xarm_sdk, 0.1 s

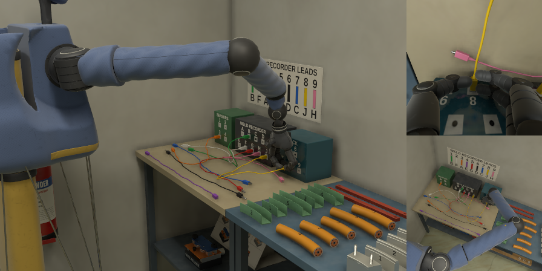R 881 -402 42, 22 6 -97, 3 100 6, 5, tips 0 -15 159, 15 11 160, -15 14 160. Base. Camera -502 -1916 739, 52 81 -26, 84 -55 -2
arm.set_servo_cartesian([880.7, -401.7, 42.4, 176.3, 12.6, 177.5])
arm.set_gripper_position(29)
arm.move_thumb(0.0, -15.4, 158.6)
arm.move_index(15.2, 10.7, 159.7)
arm.move_middle(-15.2, 13.7, 160.0)
base.move(0.0, 0.0, 0.0)

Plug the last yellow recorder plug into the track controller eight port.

arm.set_servo_cartesian([883.0, -402.0, 42.0, 176.3, 12.7, 177.5])
arm.set_gripper_position(0)
arm.move_thumb(0.0, 0.6, 148.3)
arm.move_index(15.2, -1.4, 152.2)
arm.move_middle(-15.2, -1.7, 151.9)
base.move(0.1, 0.0, 0.0)
